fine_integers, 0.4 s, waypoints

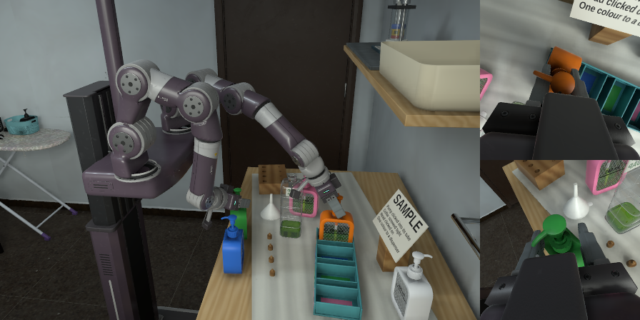R 317 -17 131, 33 80 -50, 92 -38 0, 56. L 638 -58 145, 50 10 -86, 19 -98 0, 31. Base. Camera 518 -1069 742, -16 90 -40, 99 17 -3
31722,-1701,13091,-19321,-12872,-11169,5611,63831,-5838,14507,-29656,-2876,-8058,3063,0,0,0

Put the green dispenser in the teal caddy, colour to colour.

31698,-1708,13053,-19325,-12883,-11169,2185,63852,-5824,14409,-29691,-2883,-8029,2075,4,2,1
